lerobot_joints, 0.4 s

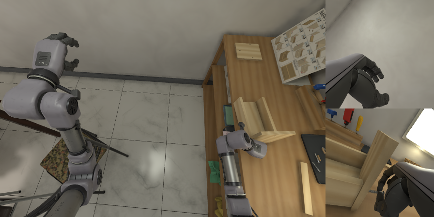R joints -6 10 93 -40 -96 109, 341 -473 840, 7 -25 -97, -31 -92 22, 0, tips 15 38 108, 21 53 109, 5 45 65, -12 42 57, -28 39 52. L joints 23 9 131 6 -69 1, 582 294 1251, 74 4 -67, -67 9 -74, 36, tips 15 -22 124, 23 -72 125, 5 -72 126, -13 -72 122, -33 -73 110. Torso joints 518. Base. Head 0 66. Camera 220 0 1608, 41 0 -91, 0 -100 0
{"right_j1.pos": -5.8, "right_j2.pos": 9.7, "right_j3.pos": 93.3, "right_j4.pos": -39.9, "right_j5.pos": -96.4, "right_j6.pos": 109.4, "right_grip.pos": 0, "right_thumb_x.pos": 15.5, "right_thumb_y.pos": 38.3, "right_thumb_z.pos": 107.5, "right_index_x.pos": 21.5, "right_index_y.pos": 53.5, "right_index_z.pos": 108.7, "right_middle_x.pos": 5.0, "right_middle_y.pos": 44.7, "right_middle_z.pos": 64.8, "right_ring_x.pos": -11.7, "right_ring_y.pos": 42.2, "right_ring_z.pos": 57.2, "right_little_x.pos": -27.6, "right_little_y.pos": 39.5, "right_little_z.pos": 52.2, "left_j1.pos": 23.0, "left_j2.pos": 9.0, "left_j3.pos": 130.6, "left_j4.pos": 5.9, "left_j5.pos": -68.6, "left_j6.pos": 0.6, "left_grip.pos": 37, "left_thumb_x.pos": 15.1, "left_thumb_y.pos": -21.5, "left_thumb_z.pos": 124.0, "left_index_x.pos": 22.7, "left_index_y.pos": -72.1, "left_index_z.pos": 125.3, "left_middle_x.pos": 5.0, "left_middle_y.pos": -72.3, "left_middle_z.pos": 125.6, "left_ring_x.pos": -13.0, "left_ring_y.pos": -72.3, "left_ring_z.pos": 122.1, "left_little_x.pos": -33.4, "left_little_y.pos": -72.7, "left_little_z.pos": 109.7, "t1.pos": 517.9, "forward.pos": 0.0, "left.pos": 0.0, "turn_left.pos": 0.0, "pan.pos": 0.0, "tilt.pos": 65.9}

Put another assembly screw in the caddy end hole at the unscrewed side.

{"right_j1.pos": -5.5, "right_j2.pos": 9.5, "right_j3.pos": 93.4, "right_j4.pos": -40.1, "right_j5.pos": -96.7, "right_j6.pos": 109.1, "right_grip.pos": 0, "right_thumb_x.pos": 16.6, "right_thumb_y.pos": 41.2, "right_thumb_z.pos": 106.6, "right_index_x.pos": 21.5, "right_index_y.pos": 50.7, "right_index_z.pos": 107.1, "right_middle_x.pos": 5.0, "right_middle_y.pos": 44.7, "right_middle_z.pos": 64.7, "right_ring_x.pos": -11.6, "right_ring_y.pos": 42.2, "right_ring_z.pos": 57.1, "right_little_x.pos": -27.4, "right_little_y.pos": 39.5, "right_little_z.pos": 52.1, "left_j1.pos": 23.0, "left_j2.pos": 9.0, "left_j3.pos": 130.6, "left_j4.pos": 5.9, "left_j5.pos": -68.6, "left_j6.pos": 0.6, "left_grip.pos": 37, "left_thumb_x.pos": 14.9, "left_thumb_y.pos": -20.7, "left_thumb_z.pos": 124.0, "left_index_x.pos": 23.1, "left_index_y.pos": -72.1, "left_index_z.pos": 125.3, "left_middle_x.pos": 5.0, "left_middle_y.pos": -72.1, "left_middle_z.pos": 124.8, "left_ring_x.pos": -13.1, "left_ring_y.pos": -72.4, "left_ring_z.pos": 122.1, "left_little_x.pos": -33.2, "left_little_y.pos": -72.9, "left_little_z.pos": 109.7, "t1.pos": 517.9, "forward.pos": 0.0, "left.pos": 0.0, "turn_left.pos": 0.0, "pan.pos": 0.0, "tilt.pos": 65.9}
